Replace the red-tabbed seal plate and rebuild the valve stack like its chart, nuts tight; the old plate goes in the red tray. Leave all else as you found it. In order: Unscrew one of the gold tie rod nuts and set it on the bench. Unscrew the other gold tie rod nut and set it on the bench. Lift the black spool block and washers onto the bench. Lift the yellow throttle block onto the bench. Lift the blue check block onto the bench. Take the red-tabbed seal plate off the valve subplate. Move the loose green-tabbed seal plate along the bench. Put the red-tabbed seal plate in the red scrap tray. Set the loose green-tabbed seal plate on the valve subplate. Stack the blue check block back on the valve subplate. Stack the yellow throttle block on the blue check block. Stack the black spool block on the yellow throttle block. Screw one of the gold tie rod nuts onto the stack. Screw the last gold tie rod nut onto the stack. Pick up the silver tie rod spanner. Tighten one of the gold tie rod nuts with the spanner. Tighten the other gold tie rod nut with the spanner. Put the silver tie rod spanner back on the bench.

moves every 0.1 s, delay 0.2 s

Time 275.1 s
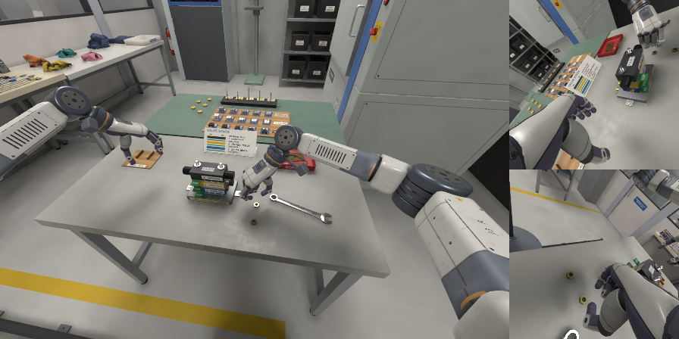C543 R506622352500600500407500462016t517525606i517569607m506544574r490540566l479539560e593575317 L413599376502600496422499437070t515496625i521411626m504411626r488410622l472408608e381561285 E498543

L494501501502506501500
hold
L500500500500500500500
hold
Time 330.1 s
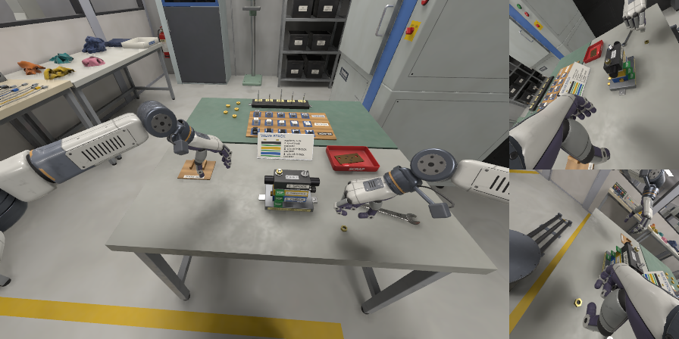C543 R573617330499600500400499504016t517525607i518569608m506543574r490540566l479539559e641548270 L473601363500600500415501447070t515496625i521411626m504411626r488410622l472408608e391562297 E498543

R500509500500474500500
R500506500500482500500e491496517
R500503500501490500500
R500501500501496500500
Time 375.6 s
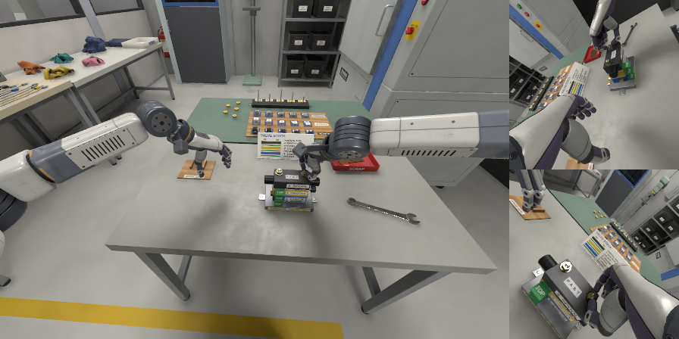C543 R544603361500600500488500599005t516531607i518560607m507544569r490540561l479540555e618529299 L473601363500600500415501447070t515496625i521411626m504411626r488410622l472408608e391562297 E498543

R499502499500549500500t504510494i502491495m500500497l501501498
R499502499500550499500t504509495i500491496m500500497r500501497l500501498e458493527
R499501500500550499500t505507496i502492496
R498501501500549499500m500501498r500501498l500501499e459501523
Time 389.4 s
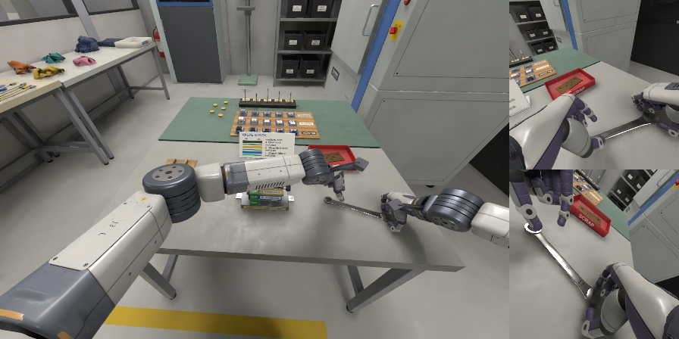C543 R611633340500600500512500599028t516517607i516576608m506544574r490540566l479539559e646557248 L575618354547587482463500407017t515476625i515431626m506456574r490460566l478461559e464574316 E498543

Rt500501499i500499500m500500501
Rt501506499i501493499m500500498r500500498l500500498
Rt500502500i500497500m500500499r500500499l500500499
Rt501509498i501492497m500500498r500500498l500501498
Ri501494498m500500497r500500497l501501498 L500502500
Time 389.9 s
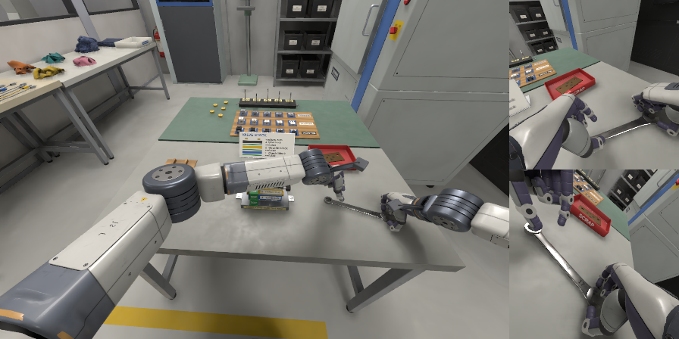C543 R611633340500600500512500599021t516521606i517571607m506544573r490540565l478539559e646557247 L575618354547587482463500407017t515476625i515431626m506456574r490460566l478461559e464574316 E498543

Rt501505499i501496499 L500504500
Rt501506499i501495499m500500497l500500498 L500506500
Rt500508498i501493498r500501498 L500506500
R500500500i501492498l500500499 L500507500
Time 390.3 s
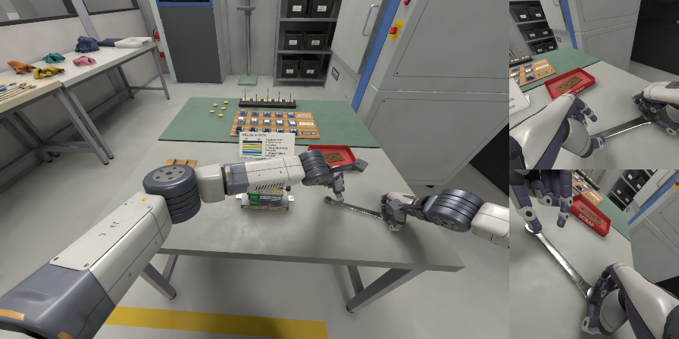C543 R611633340500600500512500599021t517522606i517572607m506544570r490540563l479540557e646557247 L575620354546587482463500407017t515476625i515431626m506456574r490460566l478461559e464575316 E498543

R500498500t500509497i501491497 L500507500
R500496500499500499500 L500507500
R499493501499500497500t501511497i502489497m500500499l500500499 L500506500
R498489501498500494500 L500507500
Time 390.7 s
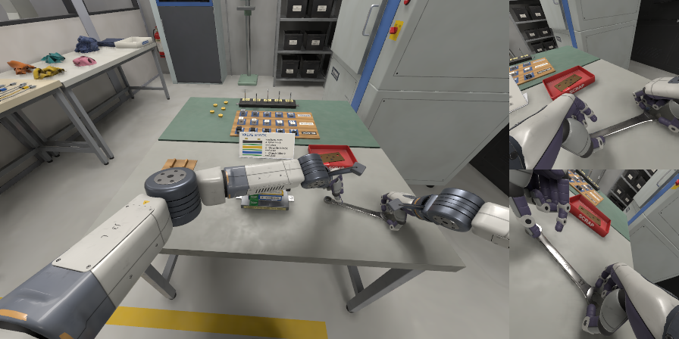C543 R611632340501600500512500599020t517522607i517571607m506544569r490541561l479540556e646557247 L575623354547587482463500407017t515476625i515431626m506456574r490460566l478461559e464577316 E498543

R498486501497500492500t501512496i502488495m500500498r500500499 L500507500
R497483501496500491500t501513495i502487494 L500507500
R496482501496500490500t501514495i502486494r500501498l500501499 L500506500
R495481502496500490500t501515495m500500499 L500506500
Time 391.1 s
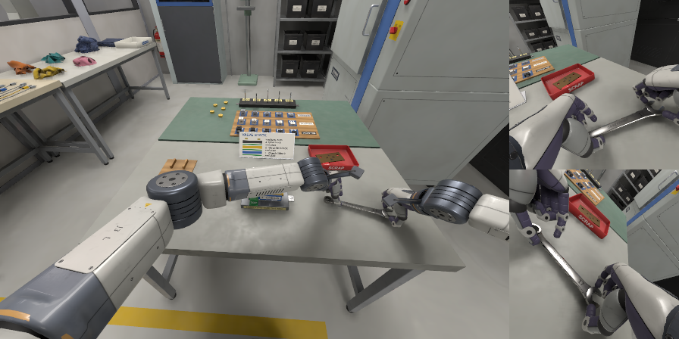C543 R611628341509600497512502599020t517522607i517571608m506544568r490541561l478540555e646556249 L575625354547587482463500407017t515476625i515431626m506456574r490460566l478461559e464578315 E498543

R495482502496500490500i502485494m500500499l500501499 L500506500
R495484502496500491500t501516494i502485493m500500498r500500499l501500499 L500507500t501495499i500504499
R496488502497500493500t501517494i502484493r500500498l501500499 L500507500t501490498i501509498m500500498r500500498l501500498
R497492502498500496500t501518493m500501498l500500498 L500505500t501496499i500503499m500500499r501500500l501500500
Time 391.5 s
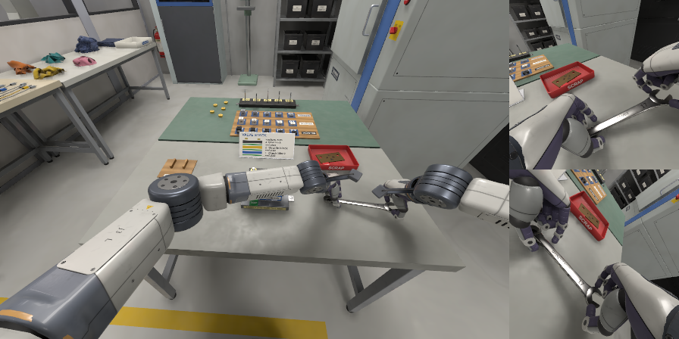C543 R609619341525596490513507599020t517522607i517571608m506544566r490542559l478541554e645553257 L575628354547587482463500407016t515475625i515431626m506456574r490460566l478461559e465580314 E498543

R499497501499500498500i503483492r499501498 Lt500495499i500505499m500500499r500500499l501500499
R500499500t501519493m500501498l500501499 Lt499505501i499497501m500500501r500500501l500500501
Rt501518493
Lt500501500i500500501
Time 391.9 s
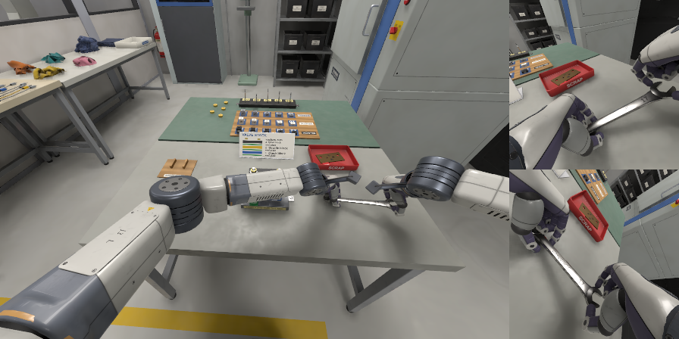C543 R609617341529595489513508599021t517522607i518571608m506545564r490542557l478541552e644551260 L575630354547587482463500407007t516469623i516437624m506456573r490460565l479461559e465581314 E498543

Lt501489497i502512497m500500499r500500499l500500499
Lt502477492i504523491m500500497r500500497l501500497
Lt502474490i504525489
Lt502478491i503519491m500500497r500500497
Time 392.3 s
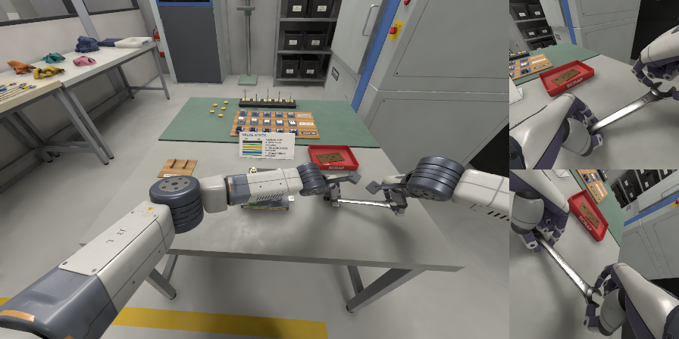C543 R609617341529595489513508599021t518522607i518571608m506545563r490543557l478542552e644552260 L575630354546587482463500407000t516462621i517446622m506456573r490460564l479461558e465581314 E498543

Lt501486494i501512494m500500497r500500497l501500498
Lt501492498i500507498m500500497l500500498
Lt501491497i501508497m500500497r500500497l500500498
Lt502489497i502509497m500500497l500500498
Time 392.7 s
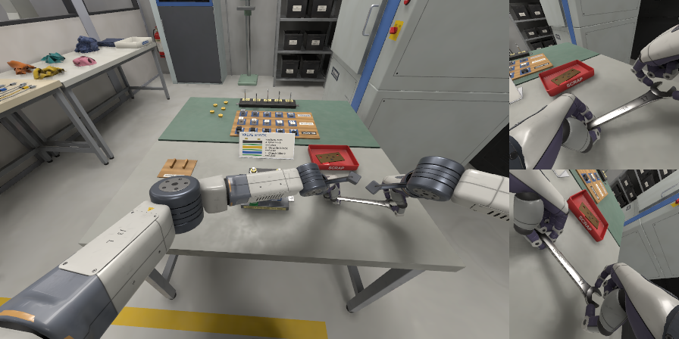C543 R609617341529595489513508599021t518522607i518571608m506545563r490543557l478542552e644551260 L575630354547587482463500407000t515458621i517448622m506456568r490460561l479461555e465581314 E498543

Li502511496m500500497r500499497l500499498
Rr500501499l500500499 Lt502488496m500500497l500499498
Li501512495m500500497r500499498l500499498
Lt501487495m500499498r500499498
Li502512495l500499499
Lt502487495m500499499r499499499
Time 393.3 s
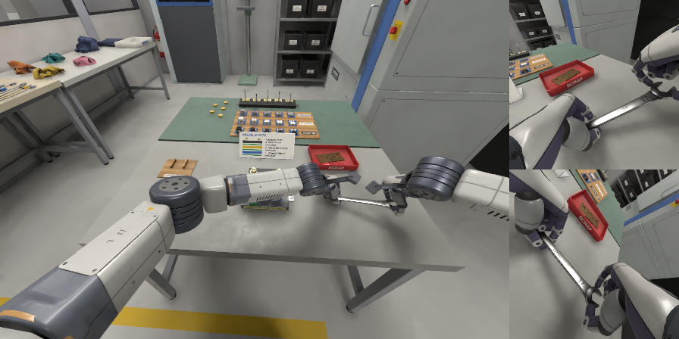C543 R609617341529595489513508599021t518522607i518571608m506545563r490543556l478542551e644551260 L575630354547587482463500407000t515458622i517448623m507456563r490459557l478459551e465581314 E498543

Li502513495r499498499
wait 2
Lt502486495
R500499500 L499499500
R499492501500499500500 L498492500500499501500i503514494
R497484501500498501500 L496483500500498501500e496487505
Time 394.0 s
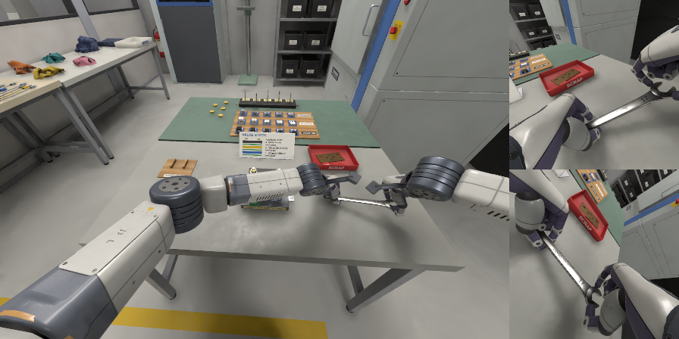C543 R609617341529595489513508599021t518522607i518571608m506545563r490543556l478542551e644552260 L575630354547587482463500407000t515458622i517448623m507455562r490457556l478459551e465581314 E498543

R495476502500497502500 L492472499500497502500
R492471503500495504500 L489466496500495504500t501484493i500516492
R489467505499493505500 L485460495499493505500t502480491i500520490
R486466507499491506500 L482458495499492506500t503476488i502524487
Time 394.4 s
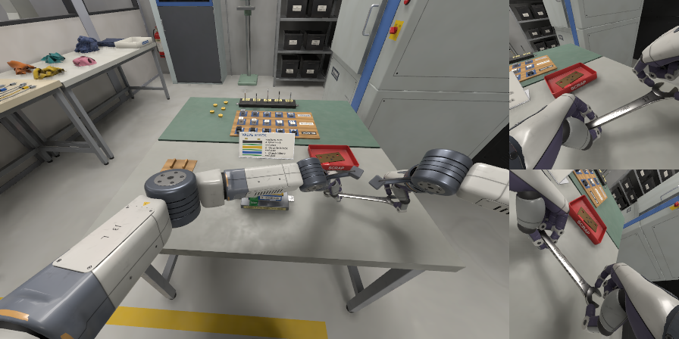C543 R607610342527596490510508599021t517522607i518571608m506545563r490543556l478542551e644551259 L573621354545588484467499406000t516458622i521448624m507455563r490457556l478459551e462574317 E498543

R483468507500491506500 L477460496499491507500t505472485i506527484e490468507
R480472507500491506500 L475465496499491507500t506468482i507530481
R475480507500491506500 L471472495500491506500t506465479i507533477
R471487507500491506500 L467479495500492506500
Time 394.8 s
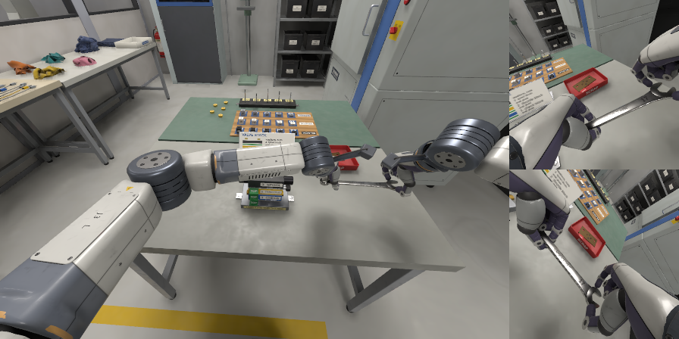C543 R600596345520598492496509600021t517523607i518571608m506545563r490543556l478542551e644548260 L564605352539591488479496402000t514458622i517449623m507455562r490457556l478459551e457562319 E498543

R466495507500491506500 L463487496500492506500i508533477
R463501507500492506500 L461492496500492506500t507465479i507533477e476487501
R462503506500492506500 L460494496499492506500e474488500
R462503506500492506500 L460494496499492506500e475490499
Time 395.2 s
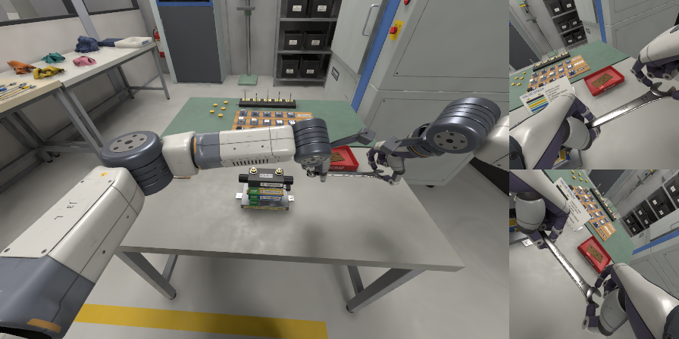C543 R587592348512599494482508598021t517523607i518571608m506545563r490543556l478542551e642545267 L550597350532594493492495400000t514457622i517449623m507455562r490457556l478459551e448556320 E498543

R461504506500492506500 L460495496499492506500e475490498
R461504507500492506500 L461495496500492506500
R462504507499492506500 L462495496499492506500
R462504507499492507500 L462495496499491505500
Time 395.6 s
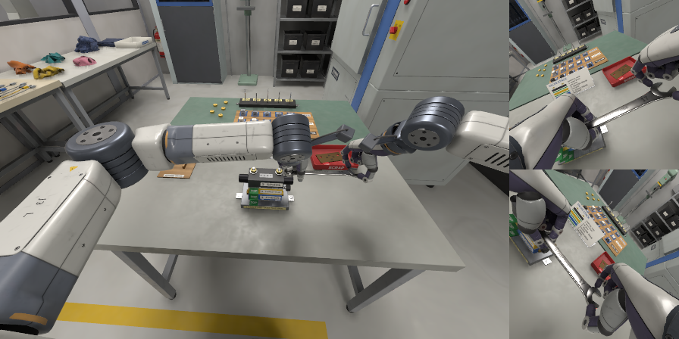C543 R570592350505600495470507595021t517523607i518571608m506545563r490543556l478542551e638542276 L533594348524597496504495400000t514457622i517449623m507455562r490457556l478458551e437551319 E498543

R461503507500491506500 L463495496499491505500
R461504507500491506500e485495524 L463495496499492506500
R462504507499492506500e484496524 L464494496498492506500
R463504506498493506500e483496523 L465495497498492505500
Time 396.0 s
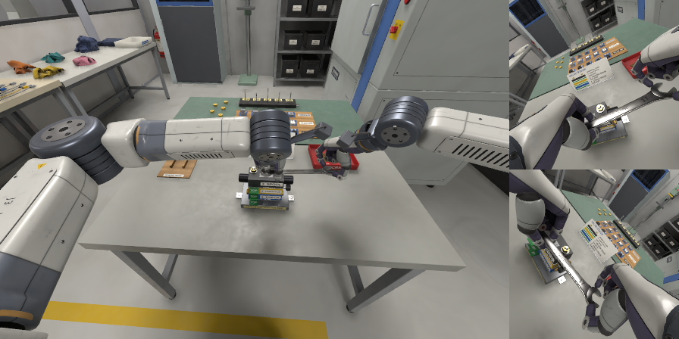C543 R553593353497600494458505590021t517523607i518571608m506545563r490543556l478542551e632540287 L516592347517599498517495402000t514457622i517449623m507455562r490457556l478458551e428549317 E498543

R464504506499494505500 L466496497498493504500
R466504505499495504500 L468498498498495503500
R468504503500496503500 L470499499499496502500e477495491
R470504502500498502500 L471501499e478497490
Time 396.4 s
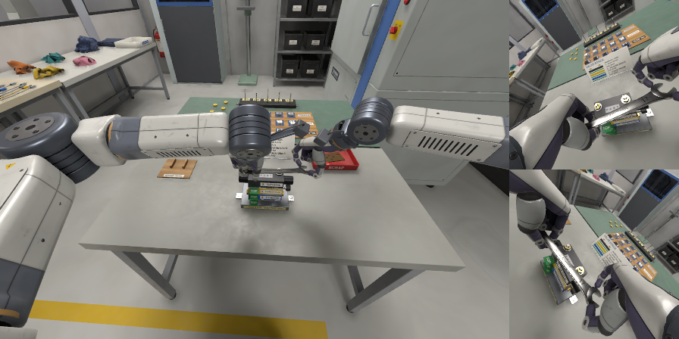C543 R537595355490599491448503586021t517523607i518571608m506545563r490543556l478542551e624540296 L501591345510599497528494404000t514457622i517449623m507455562r490457556l478458551e419547314 E498543

R472504501 L472501500500499501500
R474504501 L474503500
R477505501 L477504500
R481506500 L480505500
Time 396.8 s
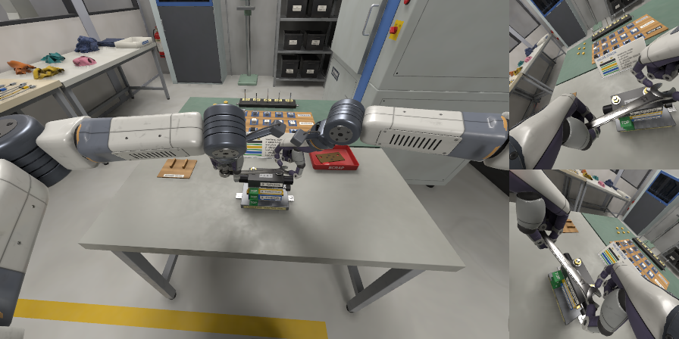C543 R525597356489599490446503584021t517523607i518571608m506545563r490543556l478542551e616539304 L489592345508600497531494405000t513457622i517449623m507455562r490457556l478458551e410547310 E498543

R486506500 L485505500500500499500
R490506500 L490506500
R495505500 L495505500
R499504500 L498503500
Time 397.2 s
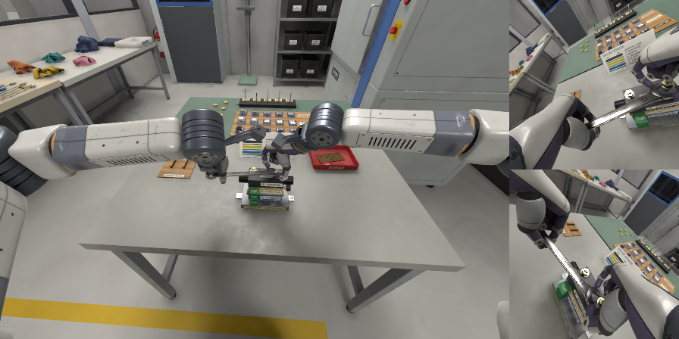C543 R517599356489599490446503584021t517523607i518571608m506545563r490543556l478542551e611540308 L482594345508600497531494405000t513457622i517449623m507455562r490457556l478459551e403549306 E498543

hold
L500500500
hold
hold
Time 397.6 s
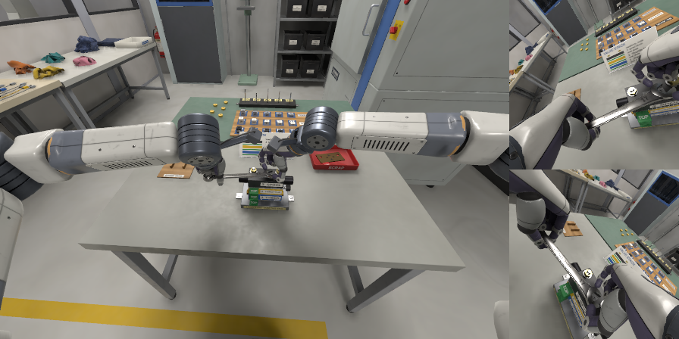C543 R516600356489599490446502584021t517523607i518571608m506545563r490543556l478542551e611540308 L481596345508600496531494405000t513457622i517449623m507455562r490457556l478458551e403550306 E498543

R501502501 L501501501
R503503503501499499500 L503502502501499499500
R504502504 L504502504
R504501504 L504501504
R504500504 L504500503
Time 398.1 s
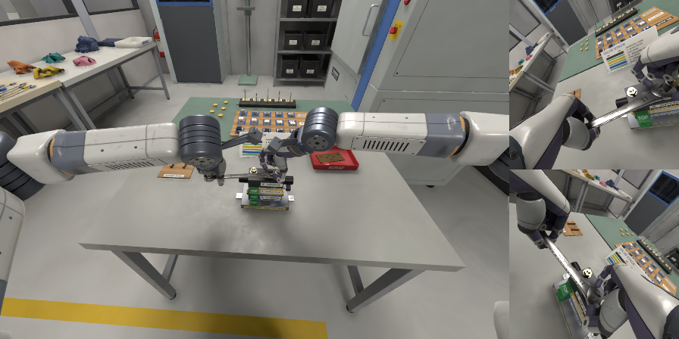C543 R517601357490599490445502584021t517523607i518571608m506545563r490543556l478542551e611541308 L482596346508600497532495405000t513457622i517449623m507455562r490457556l478458551e404550307 E498543

R504500503500498501500 L505499500500498499500
R504500501500495500500 L506499495500495499500
R504500499500493500500e504499497 L507500491500493499500
R504500499501491500500e504500497 L508500486500491499500e513495506
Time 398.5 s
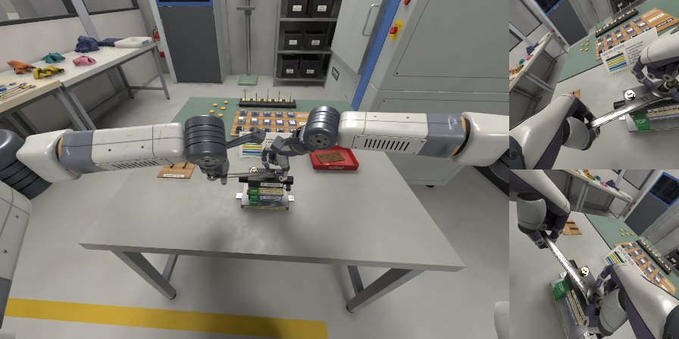C543 R519601358489599490443502582021t517523607i518571608m506545563r490543556l478542551e612542308 L483597346509600497534495406000t513457622i517450623m507455562r490457556l478458551e406551308 E498543

R503500499501488501500e504503497 L510499483500488500500e518489509
R503500500500486500500 L512499483500486500500e521484509
R504500500500486500500 L513499484500486499500e524481508
R504500502500488500500 L512500488500488499500e522486507
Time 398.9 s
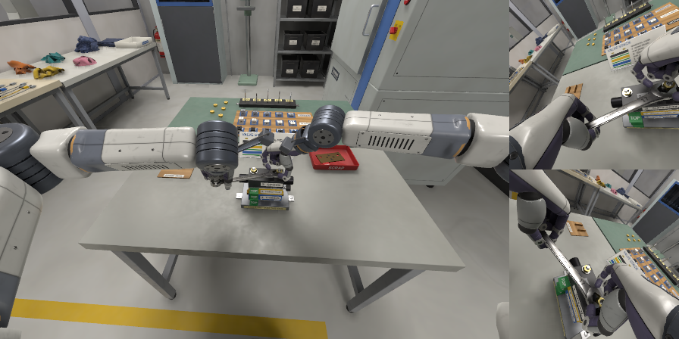C543 R520601358491599489432502573021t517522607i518571608m506545563r490543556l478542551e614542307 L487597340509600499547495412000t513457622i517449623m507455562r490457556l478458551e413547312 E498543

R504500503500491501500 L510499492500491500500e519490506
R503501504500498501500 L505500500499497500500e507489501
R503501505500503500500 L501500507499503499500e498490497
Le495495497
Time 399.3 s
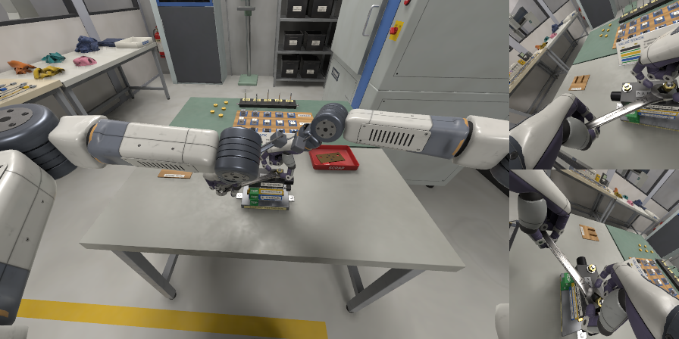C543 R521602358493599487421502561021t518522607i518571608m506545563r490543556l478542551e614545307 L491597336508600501560495420000t512457622i517450623m507455562r490457556l478458551e420542314 E498543

hold
R501501501500501500500t500517493i502484493
hold
hold
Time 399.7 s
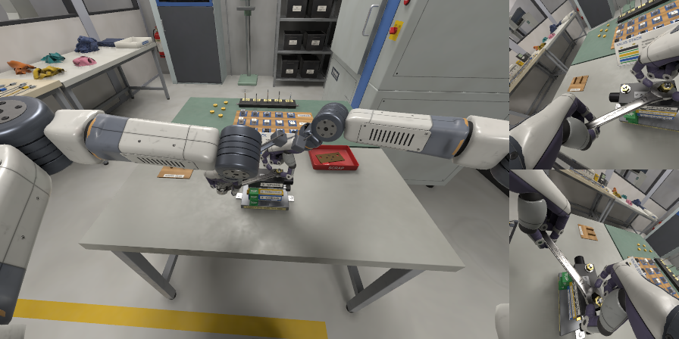C543 R521601358492599488423502564021t518522607i518571608m506545563r490543556l478542551e614544307 L491597337509600499558494419000t512457622i517450623m507455562r489457556l478459551e419540313 E498543

L500500501
hold
L500500502
hold
L501500501t508465479
hold
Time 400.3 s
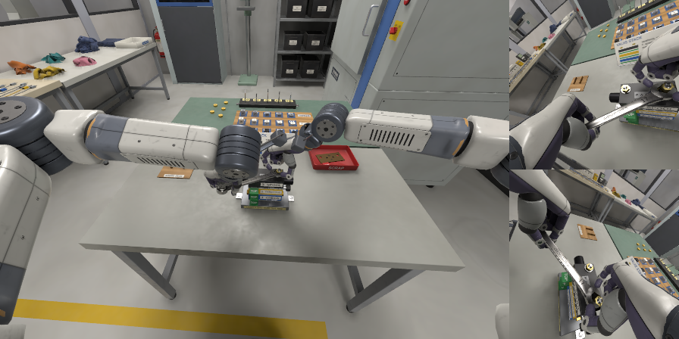C543 R521601359492599488423502564021t518522607i518571608m506545563r490543556l478542551e614544307 L491597337509600500558494419000t512457622i517450623m507455562r489457556l478459551e419540313 E498543

Li508533476
hold
R501501501 L501500502
R501502503500501500500 L501500505500502499500
R502502504 L502501505500501499500
R503502505500499500500 L505501503500499499500e507495501
R504503505 L506502503500498500500e508490501
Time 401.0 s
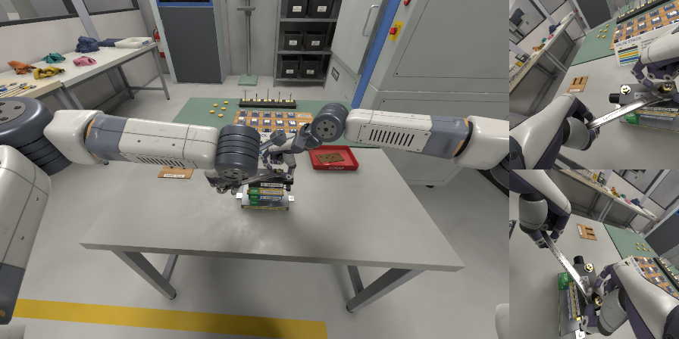C543 R521601359492599488424502565021t519522607i519570608m506545563r490543556l478542551e614544308 L491597339509600500557494418000t512457622i517450622m507455562r490457556l478459551e419540314 E498543

R505503506 L505501505e507490500
Ri501486494 L504501505500501499500e503494499
Rt499516494i501486493 L502500503e501497499
Le500498499
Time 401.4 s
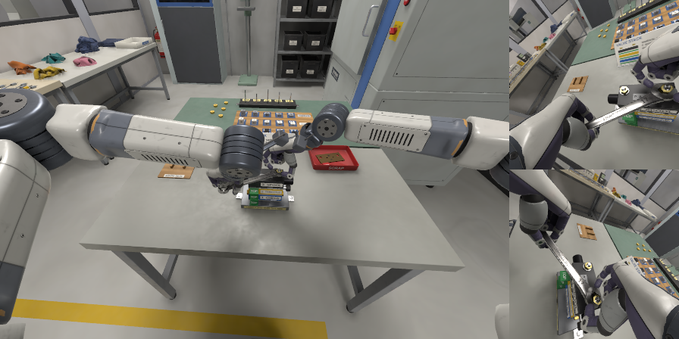C543 R522602360493599488423502564021t519522607i519570608m506545563r490543556l478542551e614544307 L492598339508600500558495419000t511457622i517450622m507455562r489457556l478459551e420537313 E498543

Rt499516494
hold
R500501501500502500500 L499499503500501499500
R500501501500505500500 L496499506500504499500i508533476
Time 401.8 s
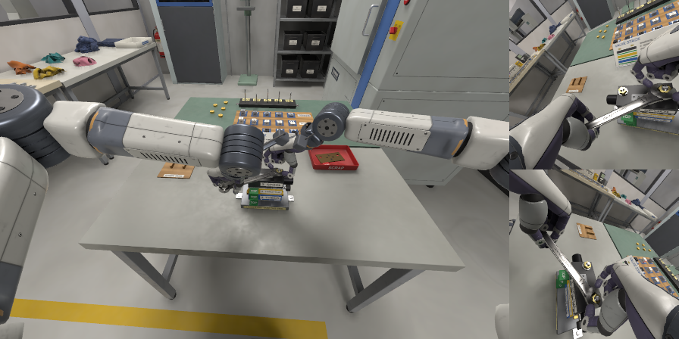C543 R522602360493599488423502564021t518522607i518571608m506545563r490543556l478542551e614544307 L492597339509600500557495418000t511457622i517450622m507455562r489457556l478459551e420536313 E498543

R500501502500510500500 L493499512500509499500
R500501502500514500500 L490500518500514499500
R500501502500517500500 L489500522500517499500
R500501502500518500500e498491500 L490500524501517499500
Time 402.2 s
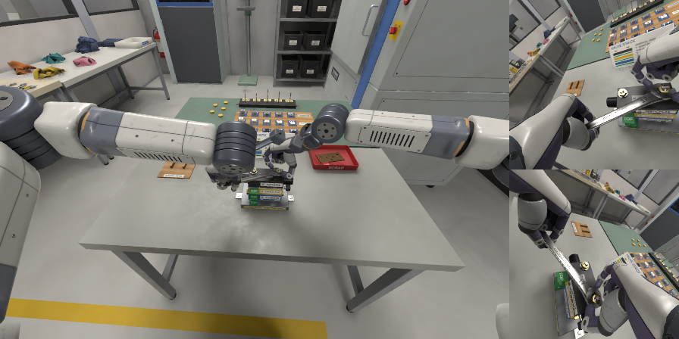C543 R522602360491599489430502571021t518522607i518570608m506545563r490543556l478542551e614544307 L490597342508600499549495413000t511457622i517450622m507455562r489457556l478459551e418536312 E498543

R500501502500518500500 L491500525501517499500
R500501502500518500500 L493500525500518499500
R500501502500517500500 L494500526500518499500
R500501502500517500500 L496500527500518498500t509466480
